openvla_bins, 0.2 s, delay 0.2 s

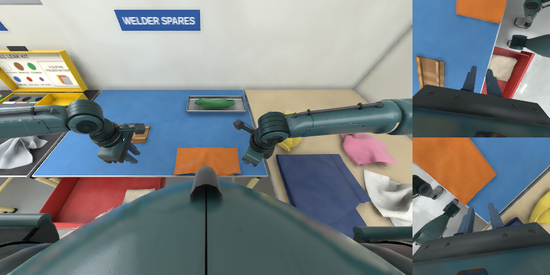R 160 72 514, 0 46 89, 53 -76 39, 31. L -252 67 484, 9 54 83, 0 84 -55, 22. Base. Head 0 52. Camera 1336, 0 -62 -78

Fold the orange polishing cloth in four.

124 127 134 122 138 152 84 128 128 128 128 128 128 51 128 128 128 128 128
